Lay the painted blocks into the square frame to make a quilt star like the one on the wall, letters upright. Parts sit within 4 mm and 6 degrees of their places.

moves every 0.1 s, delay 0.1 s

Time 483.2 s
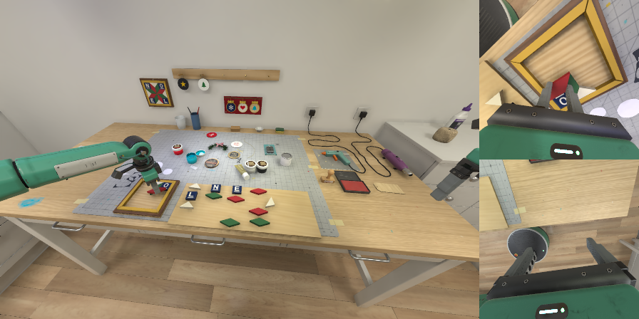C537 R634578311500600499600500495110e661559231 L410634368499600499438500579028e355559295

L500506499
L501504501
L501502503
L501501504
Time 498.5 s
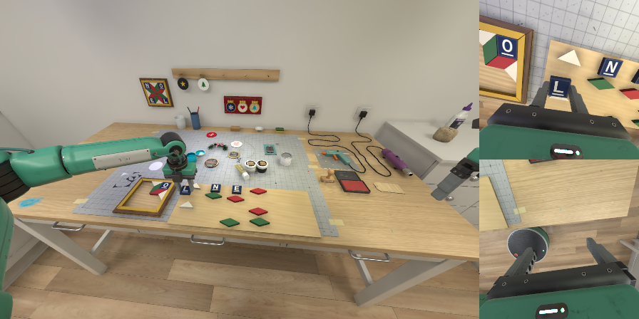C537 R634577311499600499600501495110e660559230 L441625362499600500600501494041e366557308

L454502485500503500500e472499469
Re500499502 L451507484500503500500e472502466
L452509484500502500500
L459509486500502500500
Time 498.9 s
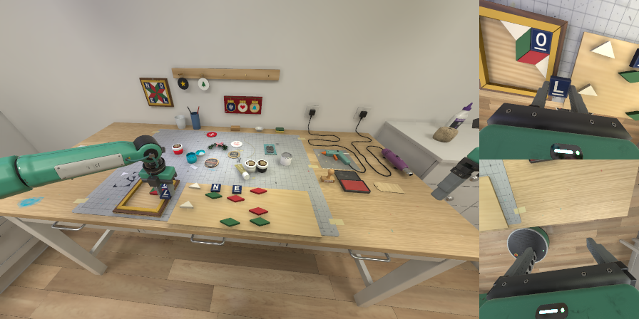C537 R634578311499600499600500495110e661559230 L421628356500600500599500490041e353558293

L468510489
L480508493500501501500
L491506497
L497502499
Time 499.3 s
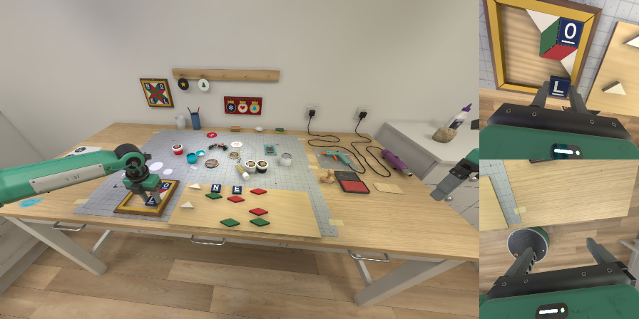C537 R634578311500600499600500495110e661559231 L412632354499600500599501488041e349560287

hold
hold
L500499499
L500500499
L500503499
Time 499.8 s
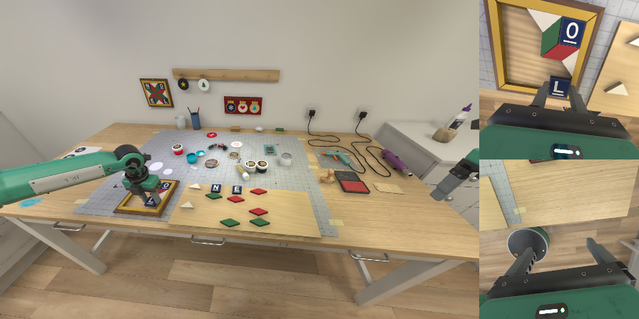C537 R634578311500600499600500495110e661559231 L411632353499600500599501488041e349560286

L500506499
L500507499
L500507499
L500505498
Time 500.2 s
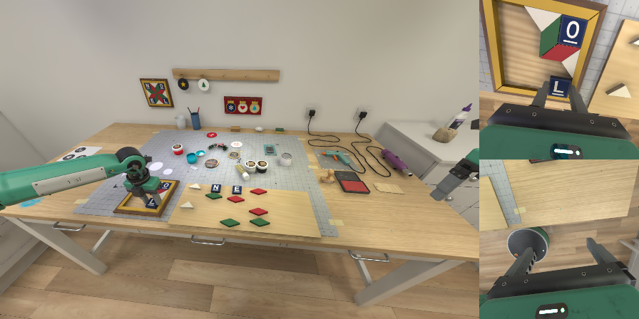C537 R634578311500600499600500495110e661559231 L411635353499600500599501488041e349561287

L501502497
L501500497
L501500498
hold
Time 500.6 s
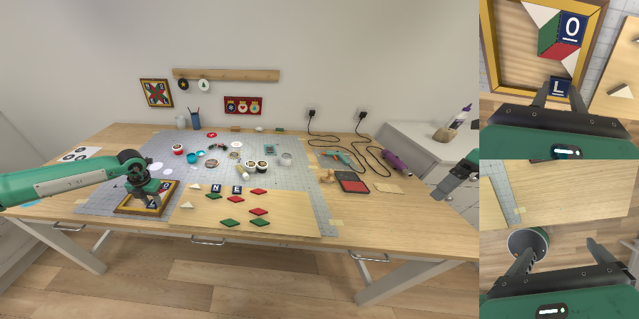C537 R634578311500600499600500495110e661559231 L412636353499600500599501488041e349561287

L500499499
hold
hold
L500499499
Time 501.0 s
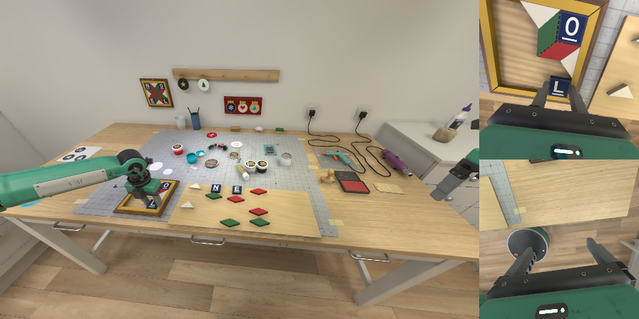C537 R634578311500600499600500495110e661559230 L412636353499600500599501488041e349561287

hold
L500499499500500499510
L500499499500500499508
hold
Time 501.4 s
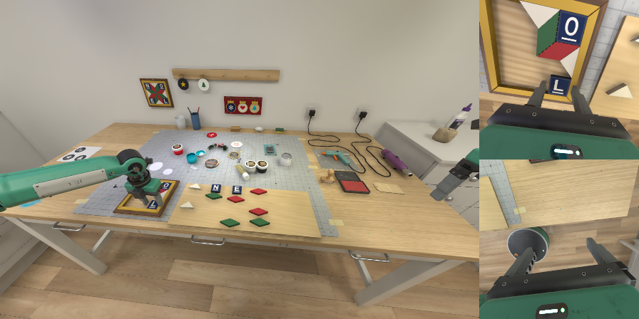C537 R634578311500600499600500495110e661559231 L412636353500600500599500488049e349561287

hold
L500497499
L500492498
L505485497500498500488
L514479495500494500500
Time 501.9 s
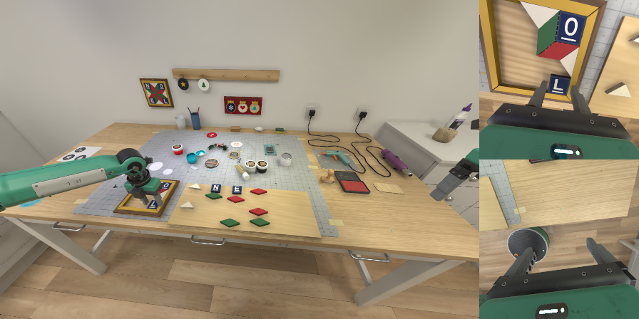C537 R634578311500600499600500495110e661559230 L413634352500600500599500488039e349560286

L527479492500488500500e508492513
L541482489500482500500e513491521
L551489487500478500500e521493530
L558495485500475500500
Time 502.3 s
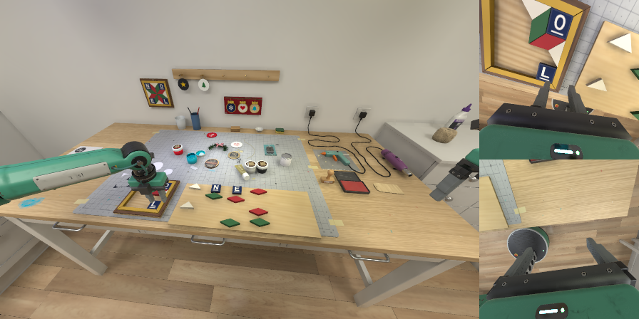C537 R634578311500600499600500495110e661559231 L429625348499600500599501514037e354556295

L561498484500474500500
L561499483500473499500
L561501483500473499500
L561503484500472499500e544500539
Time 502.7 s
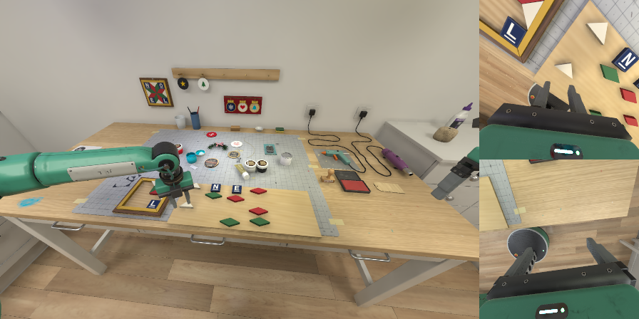C537 R634577311500600499600500495110e660559231 L456625341499600500586501551037e369556311

L560506484500473499500
L559509484500474499500
L552511485500476499500
L543512488500480499500
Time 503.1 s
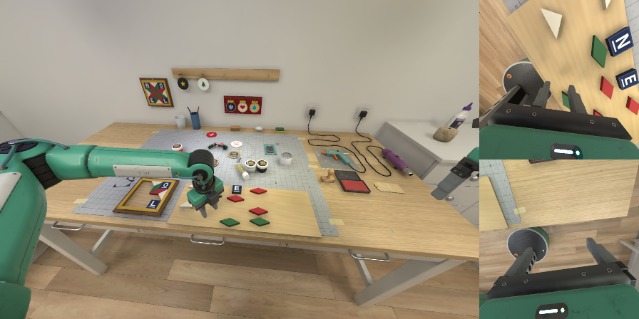C537 R634577311500600499600500495110e660559231 L478628335499600500564501577037e390558325

L529510492500486499500
L515507495500493499500
L505504498500497500500
hold
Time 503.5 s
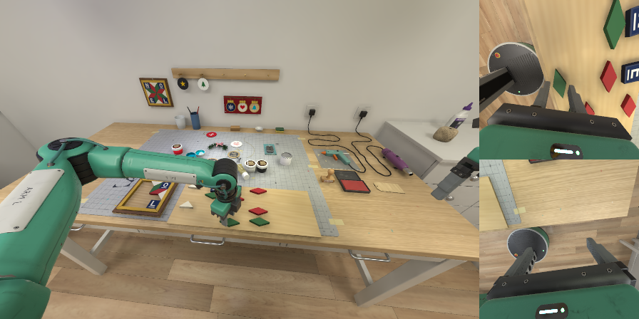C537 R634577311499600499600500495110e660559231 L489632332499600500549501587037e398561329

hold
hold
L499504499
L499508499
L499509499
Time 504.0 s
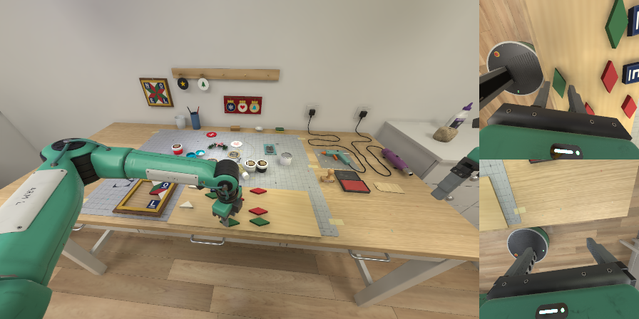C537 R634577311499600499600500495110e660559231 L490634332499600500549501587037e398562329

L499507499
L499504499
L500501499501500499500
hold
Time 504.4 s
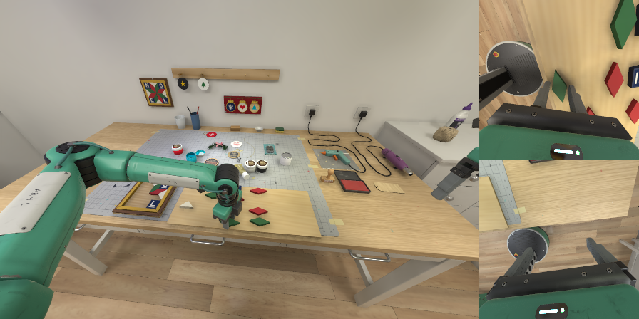C537 R634577311499600499600500495110e660559231 L490636332499600500549501587037e398563329

L499499499
hold
L499499499500500500487
hold
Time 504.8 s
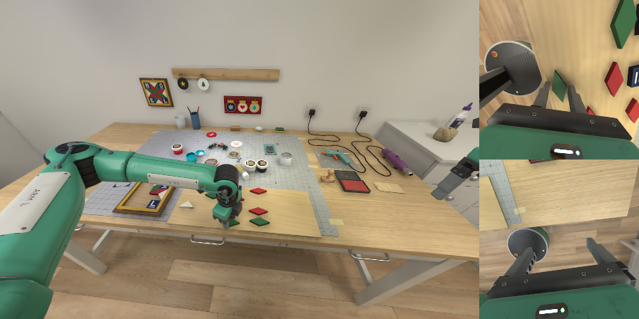C537 R634577311499600499600500495110e660559231 L490636332500600500549500587029e398563329

hold
hold
L499500499500500500495
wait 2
L499494499
L498487499
L496479500e497487499
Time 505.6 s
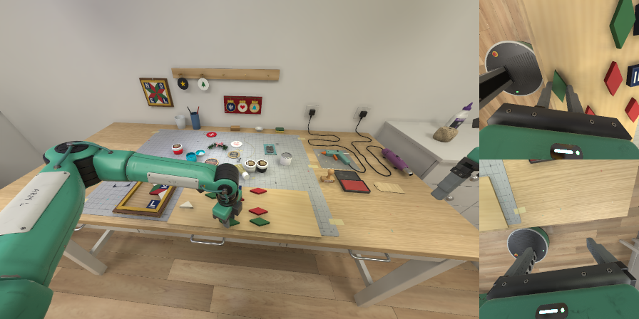C537 R634577311499600499600500495110e660559231 L490634332500600500549500587028e398562329

L492476501500501500500e494484497
L482478506500503500500
L469484510500504500500
L456490515500506500500
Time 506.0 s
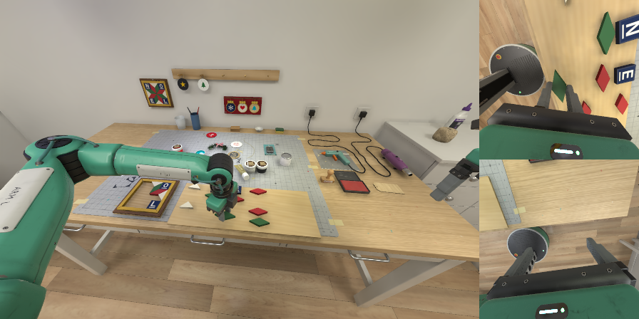C537 R634578311499600499600501495110e660559230 L482626335500600500552500585028e390557325

L446496518500507500500
L441499520500508500500
L439500520500509500500e459498468
L439500520500509501500
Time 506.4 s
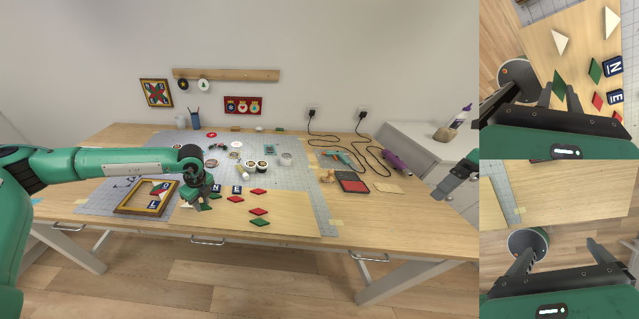C537 R634578311499600499600500495110e660559230 L458625344500600500562500578028e371557313

L440499521500508501500
L440501521500508500500
L440504521500508500500
L440507520501508500500e479502473
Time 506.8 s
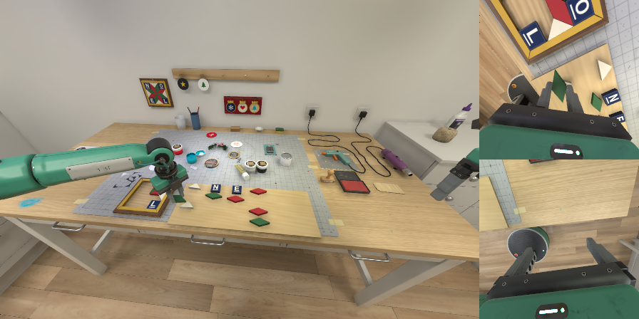C537 R634578311499600499600501495110e660559231 L433626354500600499571500570028e358558299

Re500499502 L444509519501508500500e484501478
L452509516500507501500
L463509512500505501500
L477509507500503501500
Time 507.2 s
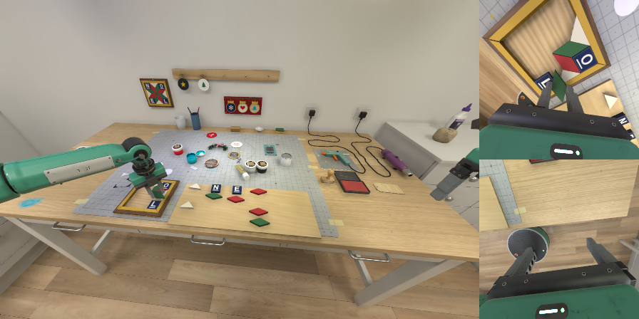C537 R634578311500600499600500495110e661559230 L412631361500600499578501563028e352559291

L489505504501502500500
hold
hold
hold
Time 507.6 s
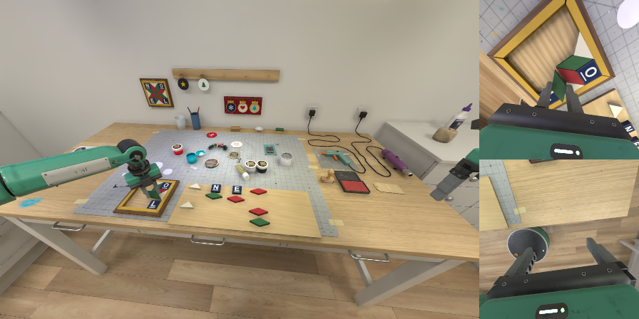C537 R634578311500600499600500495110e661559231 L409632362500600500579500561028e351560290

hold
hold
hold
L501499499
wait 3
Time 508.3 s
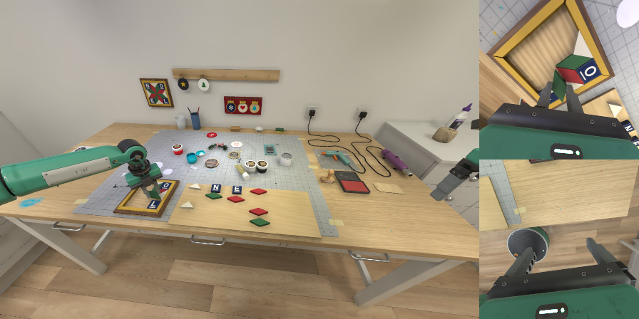C537 R634578311500600499600500495110e661559230 L410632362500600500579500561028e352560291

L499501499
L499503499
L499505499
L499505499
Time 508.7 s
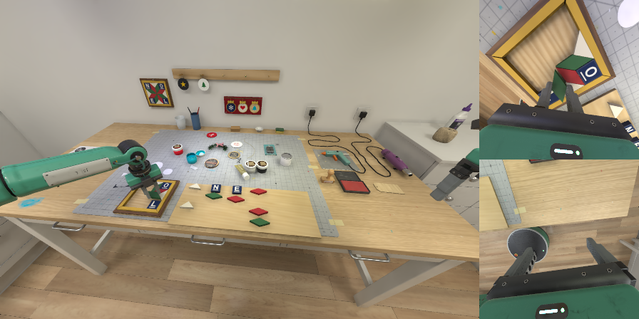C537 R634578311500600499600500495110e661559230 L410634362500600500579500561028e352561291

L499504499
L499504499
L500504499
hold
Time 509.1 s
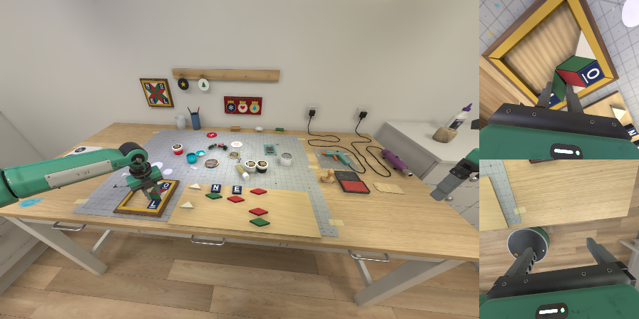C537 R634578311500600499600500495110e661559230 L409636362500600500579500561028e352561291

L500501499
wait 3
L500499499500500500510
L500499499500500500508
hold
hold
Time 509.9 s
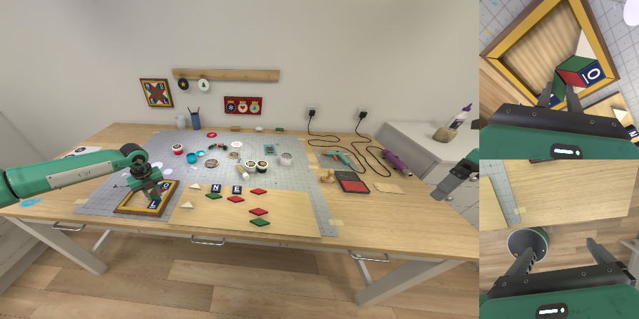C537 R634578311500600499600500495110e661559230 L410636362500600500579500561028e352561291

hold
hold
L500497499
L500492499
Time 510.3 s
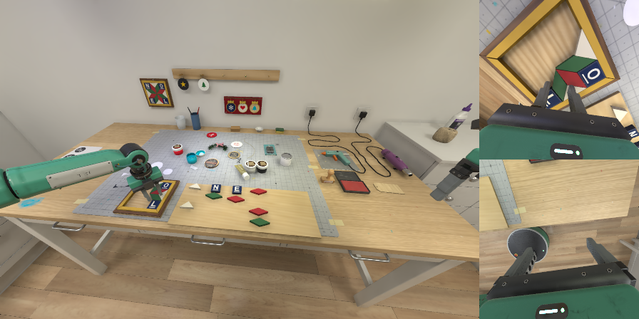C537 R634578311500600499600500495110e661559230 L410636362500600500579500561036e352561291

L505485499
L514480500500498500500
L527479502500496500500
L542482503500495500500e518491525
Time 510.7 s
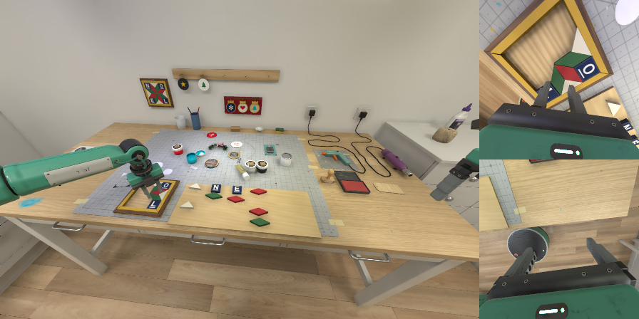C537 R634578311500600499600500495110e661559231 L414629363500600500578500563036e354559294

L554488503500494500500e526491533
L562493504500493500500
L565498504500492500500
L564499504500492500500
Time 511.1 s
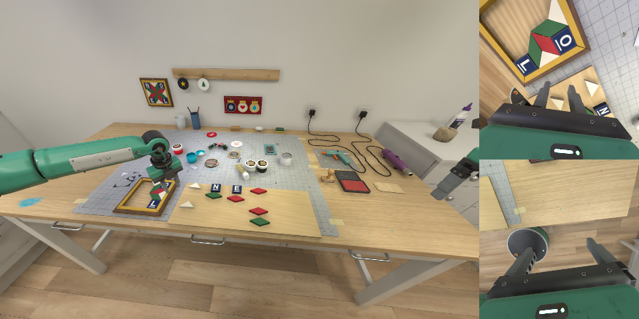C537 R634577311500600499600500495110e660559231 L438624364500600500571500570036e367556309

L564500503500492500500
L565499504500492499500
L565499504500492499500e550500532
L563499504500492500500e553498529
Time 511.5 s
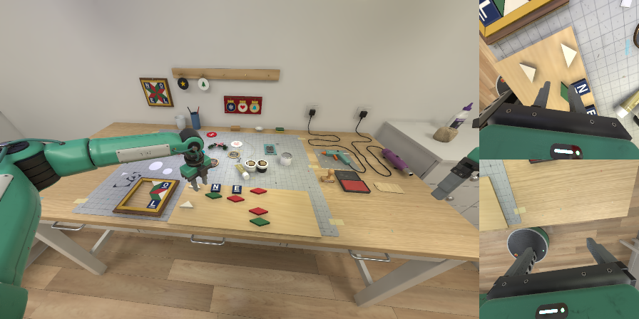C537 R634577311500600499600500495110e660558230 L466625366499600499562501578036e388557324

L564500504501493500500e556500526
L564503504501493499500e557504522
L563505504500492499500
L562508504500492499500
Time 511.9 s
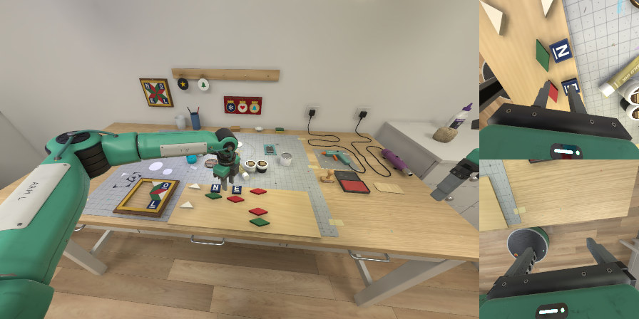C537 R634578311500600499600500495110e660559230 L494626368499600500553501585036e412558333

L556511503501493500500
L547512503501494500500
L533510502501496499500
L517507501501498499500
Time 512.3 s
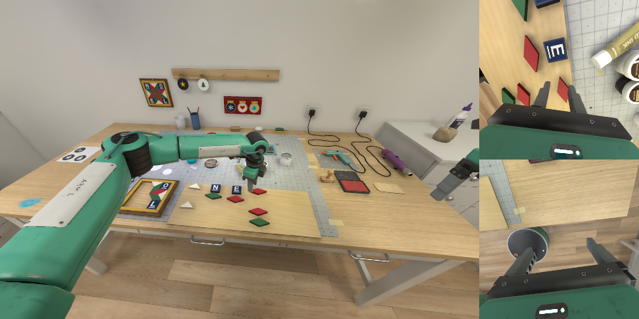C537 R634578311499600499600500495110e660559230 L517631369499600499544501590036e432562336

L506504500
hold
hold
L499499499
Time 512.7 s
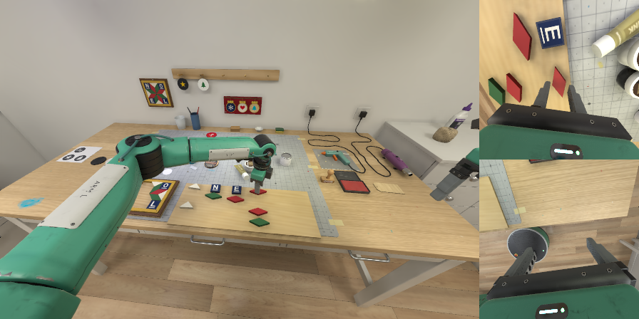C537 R634578311500600499600500495110e660559230 L521633369499600500543500590036e434563336

hold
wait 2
L498499499
hold
L498499499
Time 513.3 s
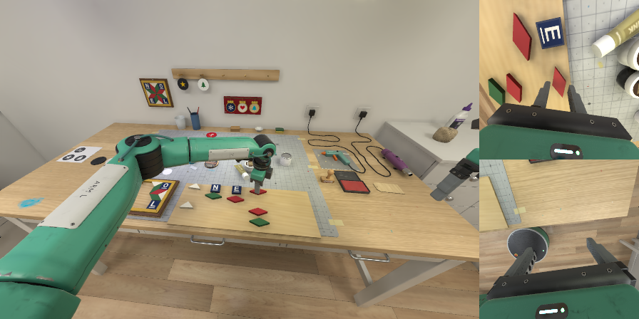C537 R634578311499600499600500495110e660559230 L520633369499600500543500590036e434563336

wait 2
L499503499
L499508499
L499509499
L499507499
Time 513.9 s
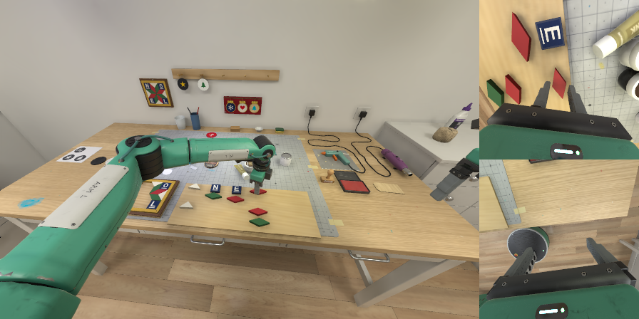C537 R634578311499600499600500495110e660559230 L520635369499600500543500590036e434564336

L499504499
hold
hold
L499499499500500500487
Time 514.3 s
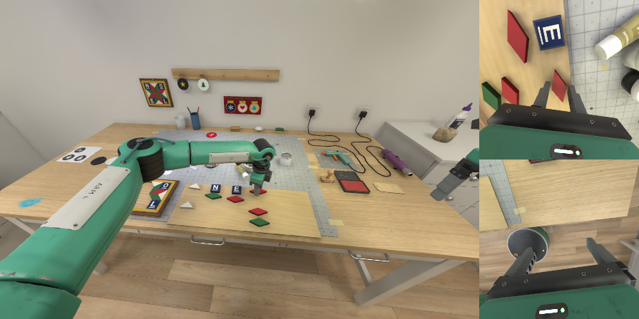C537 R634578311499600499600500495110e660559230 L520637369499600500543500590036e434565336

hold
hold
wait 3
L499493499
L499486499
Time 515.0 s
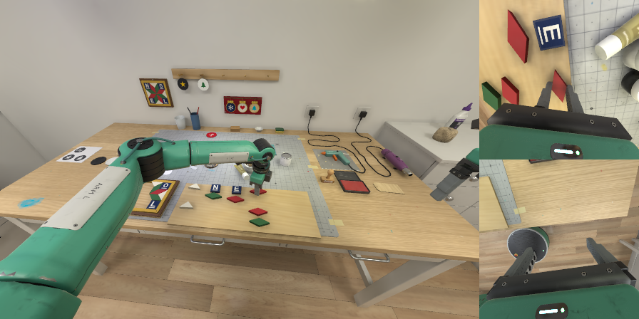C537 R634578311499600499600500495110e660559230 L520637369499600500543500590028e434564336

L496479499
L491476498500502500500
L479478497500506500500
L466483495500510500500
